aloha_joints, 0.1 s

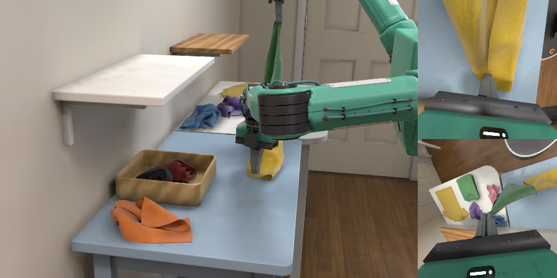R joints 147 28 -119 98 -54 110 59, 488 -209 1215, -4 -41 -91, 8 91 -41, 2. L joints 88 31 -98 110 84 -82 -31, 512 86 815, 0 0 -100, -94 34 0, 0. Torso joints 537. Base. Camera 376 1408 1328, 19 -93 -31, -98 -21 1
[1.530, 0.549, -1.717, 1.922, 1.474, -1.425, -0.536, 0.00, 2.569, 0.492, -2.072, 1.704, -0.945, 1.925, 1.029, 0.02, 0.537, 0.000, 0.000, 0.000]

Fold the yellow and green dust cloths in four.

[1.522, 0.547, -1.724, 1.918, 1.466, -1.420, -0.537, 0.00, 2.568, 0.491, -2.072, 1.700, -0.945, 1.927, 1.027, 0.05, 0.536, 0.000, 0.000, 0.000]
